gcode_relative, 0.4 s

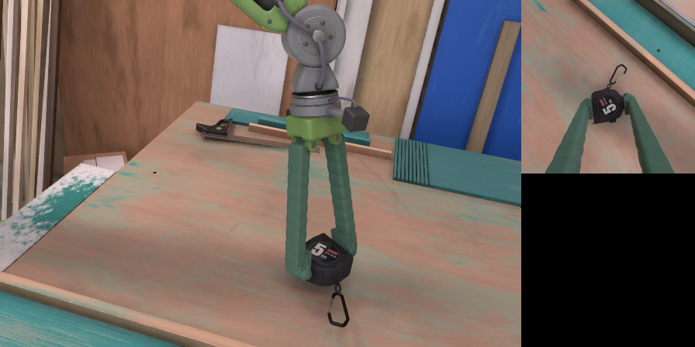R 694 -530 69, 4 -28 -96, -99 -12 0, 73. Camera 320 -922 518, 46 73 -51, 87 -49 9

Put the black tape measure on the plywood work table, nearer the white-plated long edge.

G91 G1 X-3.8 Y3.5 Z1.8 A0.0 B0.0 C0.0 S57.8
